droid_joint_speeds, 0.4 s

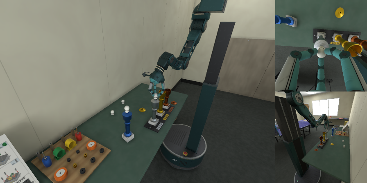R joints -84 36 80 -12 -78 -164, 163 540 272, 0 0 -100, -41 -91 0, 24, tips 0 -20 152, 17 10 152, -18 10 152. Torso joints 839. Base. Camera -158 1252 697, 48 -74 -47, -83 -55 1

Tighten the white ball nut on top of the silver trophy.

[-0.19, 0.25, -0.55, -1.00, -0.48, 1.75, 0.92, 0.000, 0.004, 0.003, -0.002, 0.000, 0.003, 0.006, -0.004, 0.003, 0.000, 0.000, 0.000, 0.000]
